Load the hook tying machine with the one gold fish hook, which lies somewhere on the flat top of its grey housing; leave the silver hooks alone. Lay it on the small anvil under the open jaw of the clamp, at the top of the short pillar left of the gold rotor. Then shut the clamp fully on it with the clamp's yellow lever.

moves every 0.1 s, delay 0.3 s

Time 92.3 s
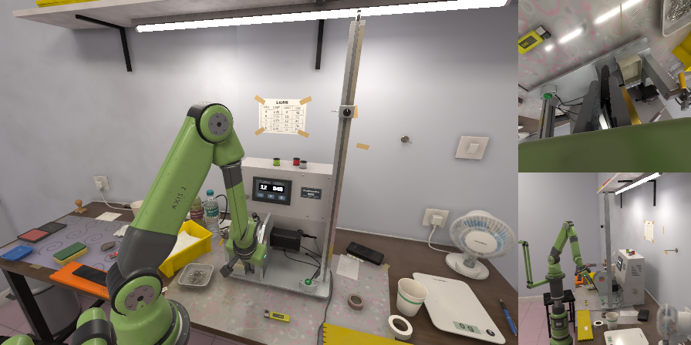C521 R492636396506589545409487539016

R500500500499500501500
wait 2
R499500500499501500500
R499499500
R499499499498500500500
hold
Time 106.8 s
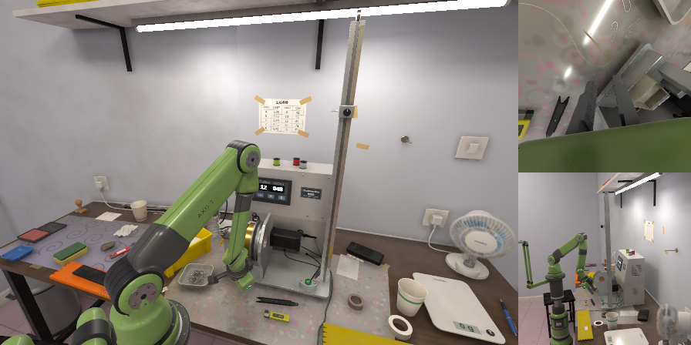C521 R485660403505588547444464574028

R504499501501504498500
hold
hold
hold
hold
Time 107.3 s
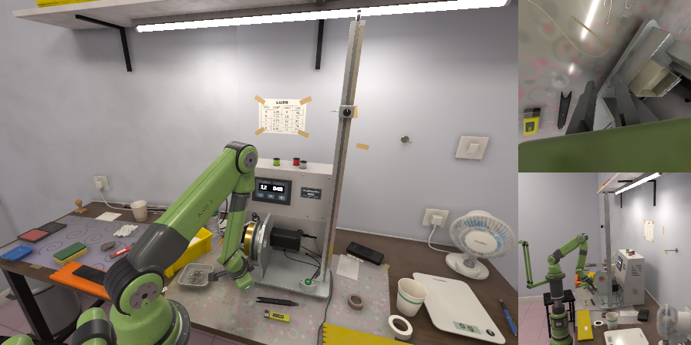C521 R489659403515586548453464580028

R499503502500500500481
R499506504
R499507504
R501505503
R501504503
R501505503
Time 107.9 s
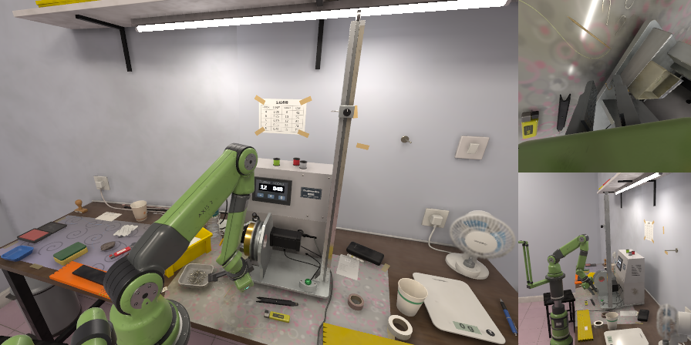C521 R488661404515586548453463580028

R500505502
R501504502
R501503502
hold
R500502501
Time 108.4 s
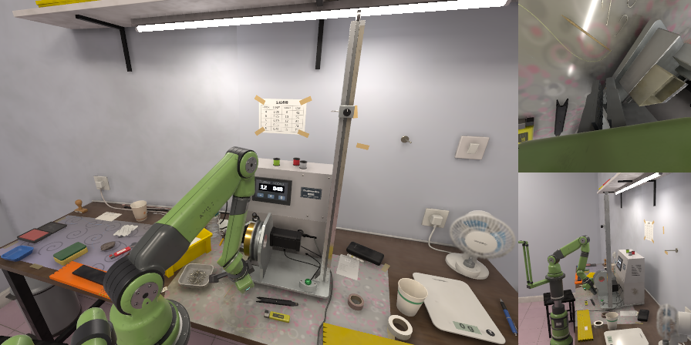C521 R489664406515586548453463580008

hold
R500501501
hold
hold
hold
R501502501500500500492
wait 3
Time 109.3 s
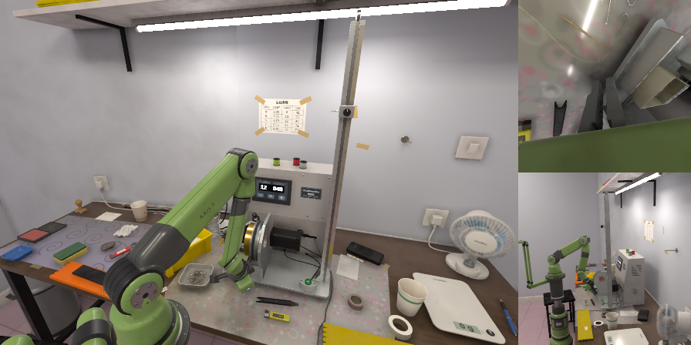C521 R489664406515586548453463580008

hold
hold
R500499499
R499497498
R499495497
R498492497500499501500
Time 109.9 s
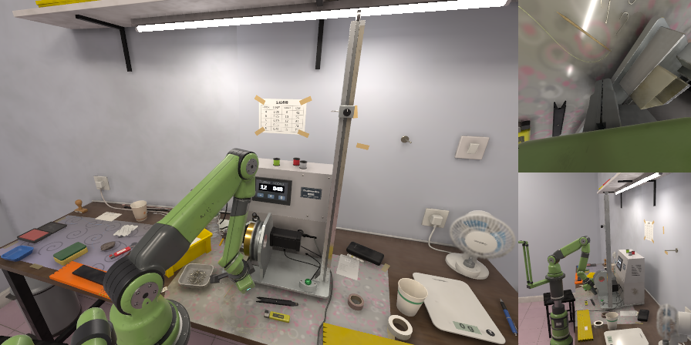C521 R489664406515586548453463580000

R492487496500495503500
R485483495500490506500
R478479493500487508500
R475476493500485510500
R475472493500484510500
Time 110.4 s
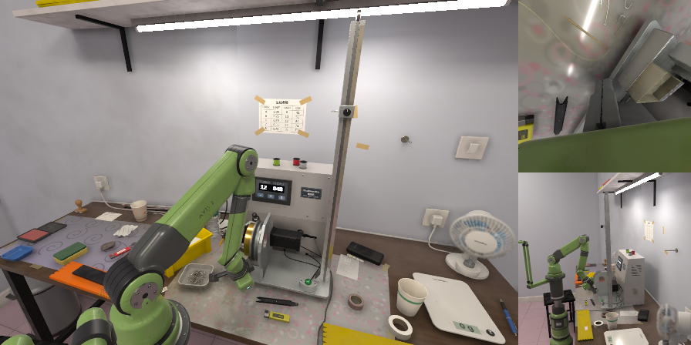C521 R487660405511587549450462578000

R477471493500483510500
R480472495500481507500
R485475497499480504500
R488477499498480501500
R491479501498480499500
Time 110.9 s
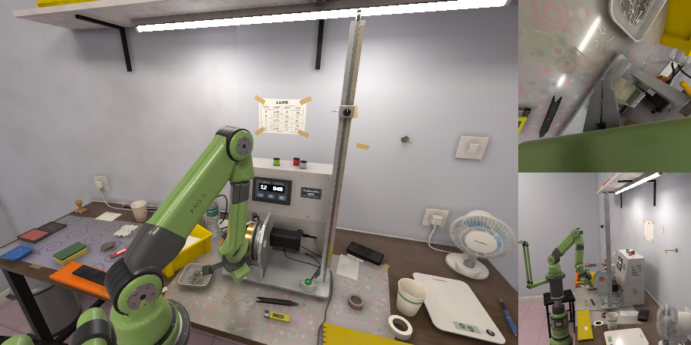C521 R475647401484586548438453563000

R493481501498481498500
R495481501497481497500
R497482501497481496500
R499483501496481495500
R501483502496481494500
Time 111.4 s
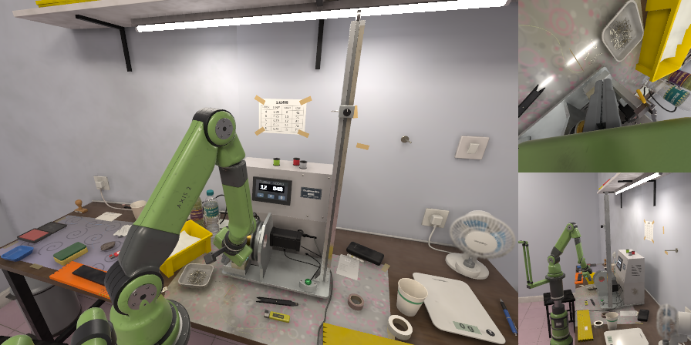C521 R470636401469588537420455540000

R503482503495481493500
R505482506495482492500
R508482509495484490500
R510482512496484489500
R511483514497484489500
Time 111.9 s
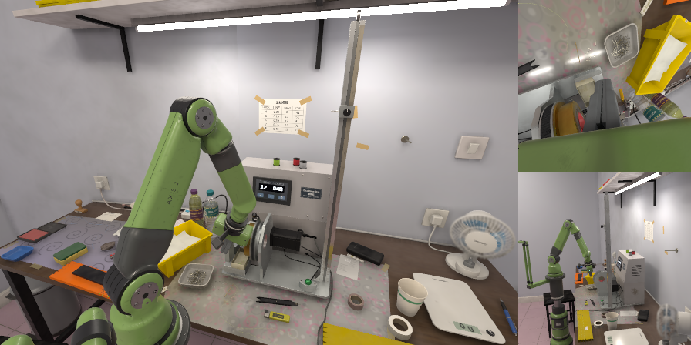C521 R471626403469593520407466513000

R510484516497484489500
R509485517498484489500
R508487517498483490500
R507489516498483491500
R505491514498484492500
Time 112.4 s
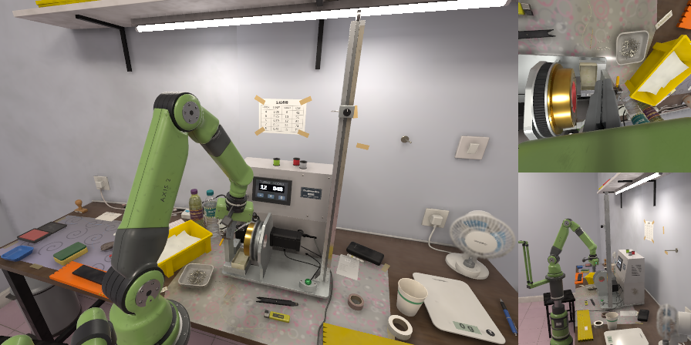C521 R476617409484598507402485488000

R504493513499486493500
R503494511499489495500
R503495508499491496500
R502497505
R500499502500498499500
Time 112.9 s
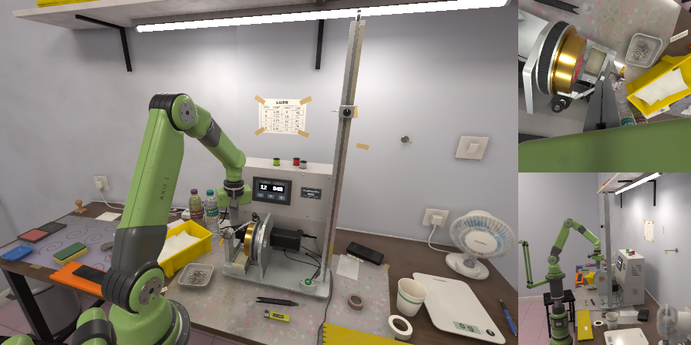C521 R479612417497600501408498462000

hold
hold
hold
R499504498502500502500
R498510497504501505500
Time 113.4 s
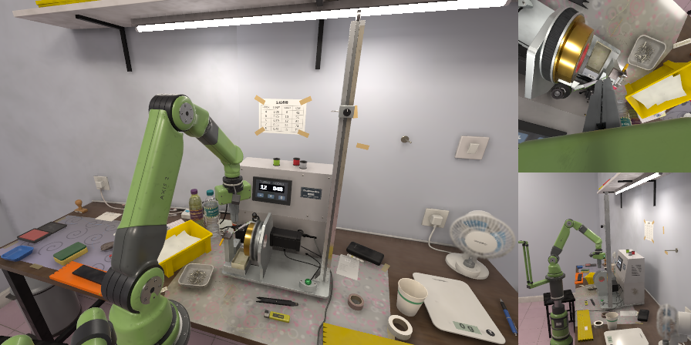C521 R479611419500600500410500456000

R497518494508502509500
R495525492511503512500
R495526492511503512500
R496524495509503510500
R496519500506502506500
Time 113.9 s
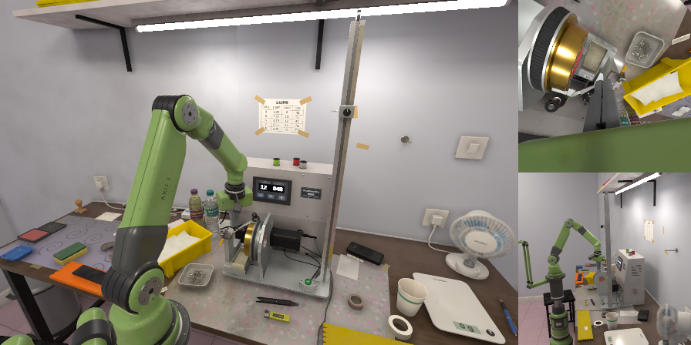C521 R478618417489599510410495458000

R497514504
R496509506
R497506507
R497504506
R498503504
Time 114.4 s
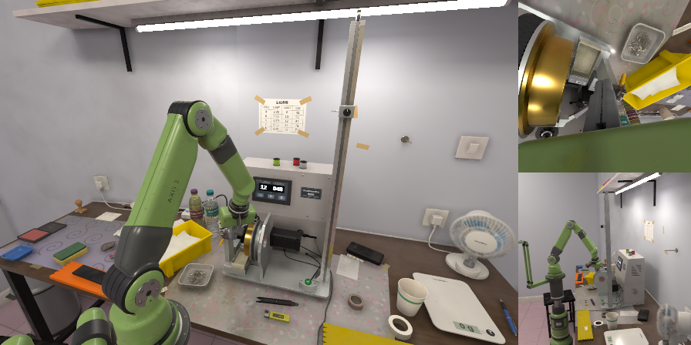C521 R476627417481596520409490460000

R499502502
R500502500
hold
hold
hold
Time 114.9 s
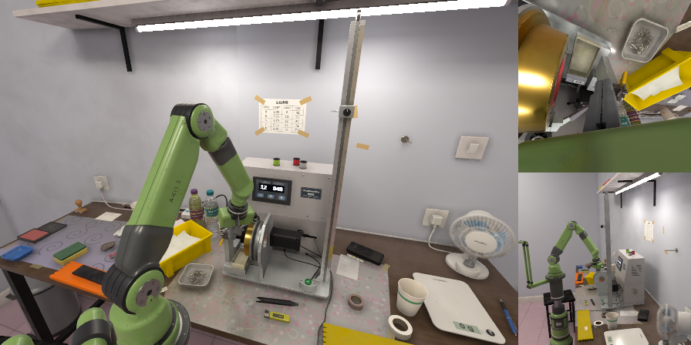C521 R475628418481596520409490460000

R500501500500500500510
R500501500500500500503
R500500500
hold
R499500499
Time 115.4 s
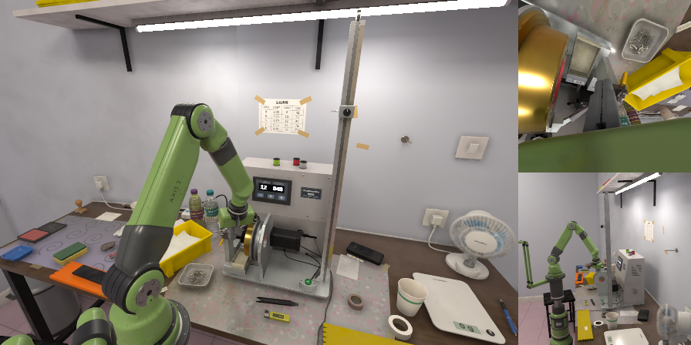C521 R475628418481596520409490460003

R499498498
R501497496499501500500
R503497493499503499500
R504498492497509498500
R504498493495518496500
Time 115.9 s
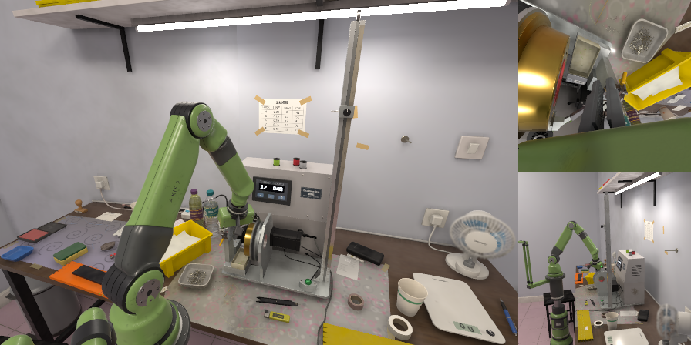C521 R475628418481596520409490460008

R504499493492524494500
R503499493490528494500
R503499494489529495500
R503499494489530496500
R502500494490525497500
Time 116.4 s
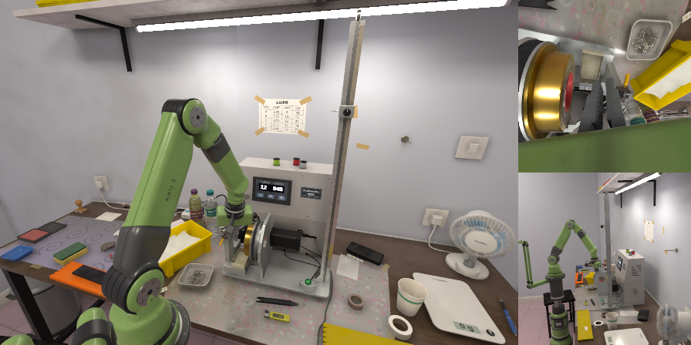C521 R477627414493599513401494491008

R501500495493518498500
R500500497496511499500
hold
hold
hold
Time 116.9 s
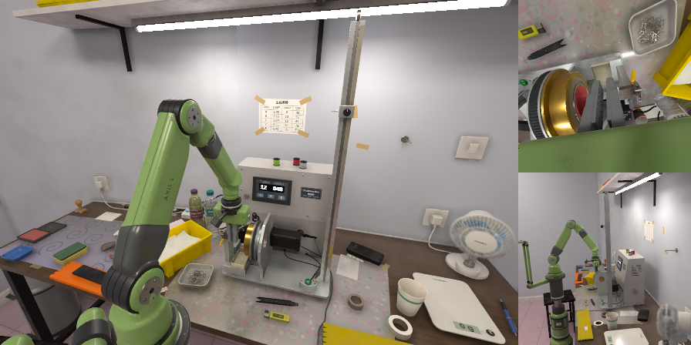C521 R478627411500600500404500528008

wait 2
R498503501
R495507502
R491512504
R488515505
R486513505
R486508505
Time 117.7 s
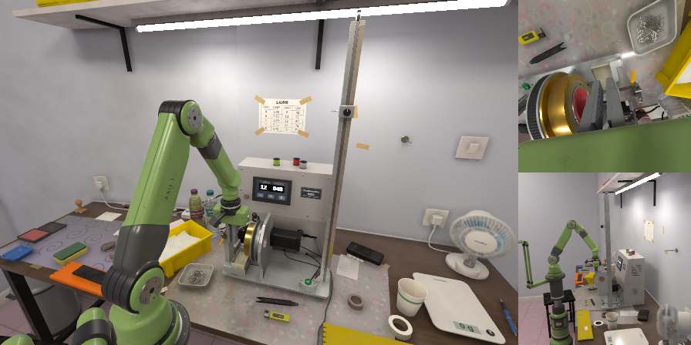C521 R477628412500600500404500529008

R487503505
R489499504
R488496504
R489494504
R491494503
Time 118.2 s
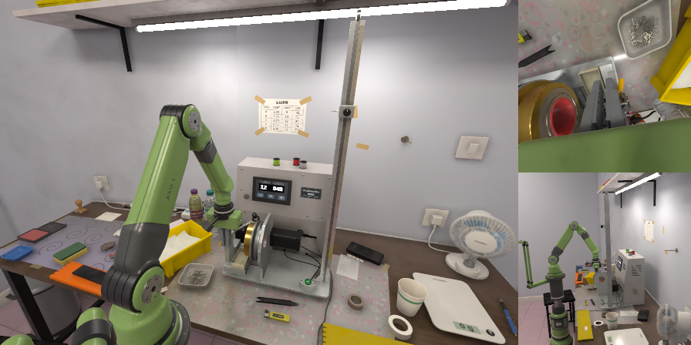C521 R471633414501600500404501529006

R493495503
R493495503
hold
hold
R495495502
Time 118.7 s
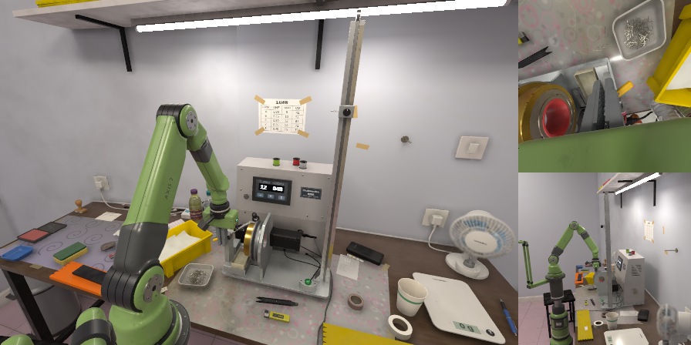C521 R468633415501600499404501530005

R497495500
R500494497
R502491494
R504480491
R507468491500500501540
R508457493500500500540
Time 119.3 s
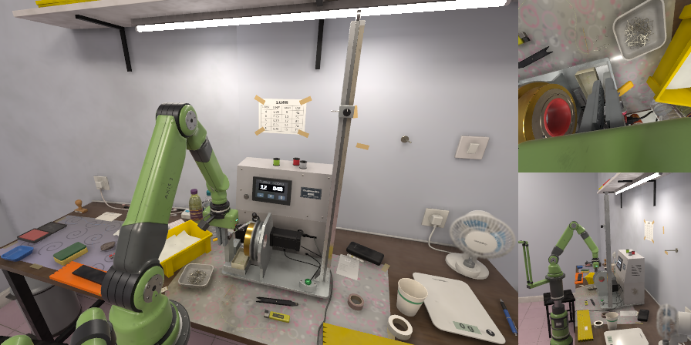C521 R469632414501600500404501529007

R506452496500500500540
R504452499500499500540
R502458500500500500540
R501470501499500500540
R501481501499500500540
